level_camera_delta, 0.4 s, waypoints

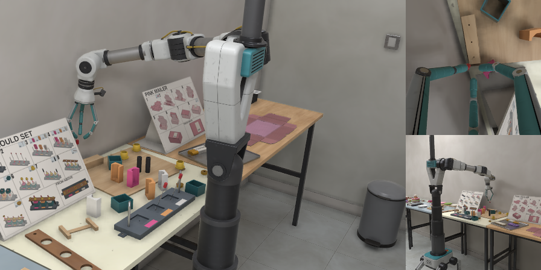R -421 736 1849, -12 99 6, 26 9 -96, 26, tips 0 -19 199, 17 9 199, -16 10 199. Base. Camera 1705, 3 35 94, 100 -9 0

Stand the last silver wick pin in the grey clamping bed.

R485500511501502501500t500500500i500500500m501500500 B500500500
